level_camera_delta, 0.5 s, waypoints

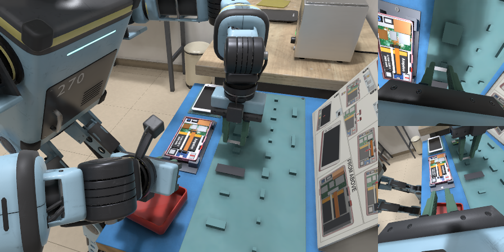R -62 396 395, 25 58 77, 95 0 -31, 20. L 92 429 507, -2 100 0, 95 2 -32, 30. Base. Camera 468, -2 61 79, 100 4 0

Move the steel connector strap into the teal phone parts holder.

R500500500 L507523496501500498510
